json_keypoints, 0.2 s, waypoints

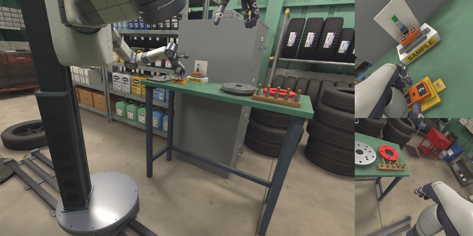R 556 -286 1209, 0 0 -100, 100 0 0, 96, tips 15 -12 123, 21 106 124, 4 106 125, -13 107 122, -28 104 102. L 538 329 901, -1 -1 -100, -70 -71 1, 26, tips 16 -19 107, 17 -75 107, 6 -44 71, -10 -41 62, -22 -40 56. Base. Camera 228 -903 1129, 23 90 -38, 97 -22 5
{"right": {"points": [555.7, -286.1, 1328.7, 497.7, -286.0, 1208.7, 613.7, -286.1, 1208.7], "thumb": [14.9, -12.0, 123.1], "index": [21.1, 105.6, 124.2], "middle": [3.9, 106.3, 125.3], "ring": [-12.5, 106.7, 121.6], "little": [-28.1, 104.4, 102.2]}, "left": {"points": [539.3, 330.6, 1021.1, 522.2, 312.9, 901.4, 554.4, 345.4, 900.8], "thumb": [15.9, -18.7, 106.8], "index": [16.5, -75.2, 107.5], "middle": [6.2, -43.8, 71.3], "ring": [-10.3, -41.0, 62.2], "little": [-21.6, -39.9, 55.6]}, "base": [0.0, 0.0, 0.000]}

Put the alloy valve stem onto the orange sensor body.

{"right": {"points": [555.8, -286.0, 1328.6, 497.8, -286.0, 1208.6, 613.8, -286.1, 1208.6]}, "left": {"points": [539.3, 330.6, 1021.2, 522.6, 313.2, 901.5, 554.1, 345.1, 900.9], "thumb": [15.9, -19.5, 106.7], "index": [16.6, -74.2, 107.5], "middle": [6.2, -43.7, 74.2], "ring": [-10.3, -41.1, 64.6], "little": [-21.7, -39.6, 56.9]}}
